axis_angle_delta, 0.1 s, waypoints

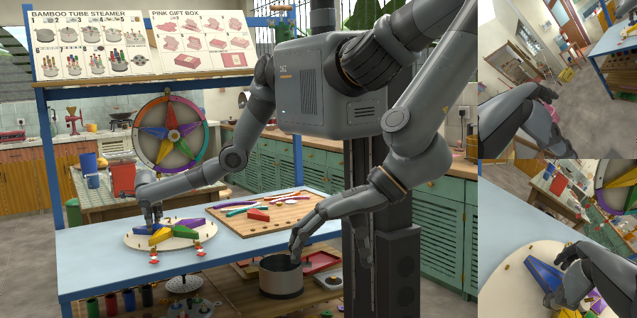R 404 -654 861, 0 0 -100, -38 -92 0, 60, tips 16 8 124, 27 85 125, 6 85 125, -13 40 67. L 300 368 1083, 18 -10 -98, -86 47 -20, 96, tips 17 13 122, 29 -106 123, 6 -107 125, -18 -107 121. Base. Camera 698 952 1381, -38 -91 -18, -92 40 -7

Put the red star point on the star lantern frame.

right position: -0.8 0.2 4.3; rotation: -0.10 -0.97 0.21 0.1; gripper: 6.1; thumb: 0.0 0.0 0.0; index: 0.0 0.1 0.0; middle: 0.0 0.1 0.0; ring: 0.0 0.0 0.0
left position: 0.0 0.0 0.0; rotation: 0.51 0.80 -0.30 0.4
base: 0.0 0.0 0.0
